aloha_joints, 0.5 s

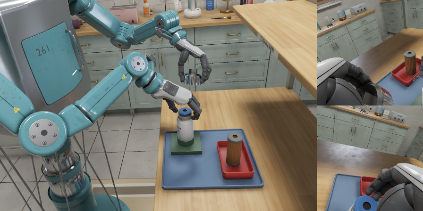R joints 40 6 -60 95 3 -78 85, 488 55 944, 10 39 -92, 97 -24 0, 50, tips 15 14 124, 21 79 125, 4 79 125. L joints 26 38 -23 111 44 -69 39, 493 190 991, -1 -40 -92, -100 4 0, 50, tips 15 -14 124, 21 -78 125, 4 -79 126. Torso joints 395. Base. Camera 621 -611 1378, -26 82 -51, 96 26 -9
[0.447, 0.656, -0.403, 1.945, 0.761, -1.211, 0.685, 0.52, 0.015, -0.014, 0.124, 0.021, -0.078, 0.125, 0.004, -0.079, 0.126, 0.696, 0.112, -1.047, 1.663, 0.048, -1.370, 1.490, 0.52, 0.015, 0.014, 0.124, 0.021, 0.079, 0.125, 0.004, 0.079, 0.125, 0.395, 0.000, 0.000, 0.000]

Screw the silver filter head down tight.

[0.447, 0.654, -0.405, 1.947, 0.756, -1.212, 0.688, 0.37, 0.017, -0.044, 0.117, 0.020, -0.059, 0.122, 0.005, -0.067, 0.123, 0.719, 0.305, -0.943, 1.974, 0.238, -1.498, 1.377, 0.58, 0.015, 0.011, 0.124, 0.021, 0.082, 0.125, 0.005, 0.082, 0.125, 0.395, 0.000, 0.000, 0.000]
